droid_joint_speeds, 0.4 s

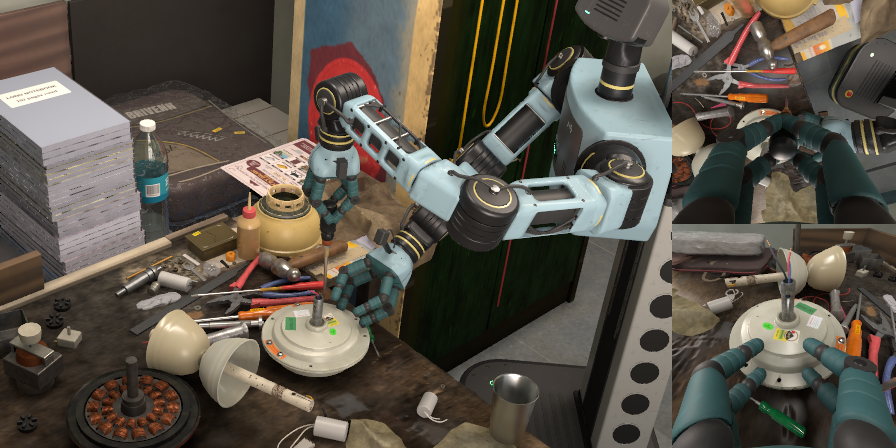R joints 42 -14 -68 75 3 -50 126, 492 276 73, 61 62 -49, 71 -70 0, 40, tips 19 -28 131, 19 28 131, -19 28 131, -19 -28 131. L joints 94 35 -75 78 89 -107 63, 545 197 217, 2 1 -100, -94 -35 -2, 0, tips 19 3 129, 19 -6 131, -19 -4 131, -19 5 130. Torso joints 495. Camera 524 1727 1172, 0 -84 -54, -100 -5 7

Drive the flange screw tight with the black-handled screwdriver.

[0.00, 0.00, 0.00, 0.00, 0.00, 0.00, 0.00, 0.64, 0.000, 0.000, 0.000, 0.000, 0.000, 0.000, 0.000, 0.000, 0.000, 0.000, 0.000, 0.000, 0.45, 0.02, -0.33, -0.25, 0.28, -0.05, 0.14, 1.00, 0.000, 0.000, 0.000, 0.000, 0.000, 0.000, 0.000, 0.000, 0.000, 0.000, 0.000, 0.000, -0.001]
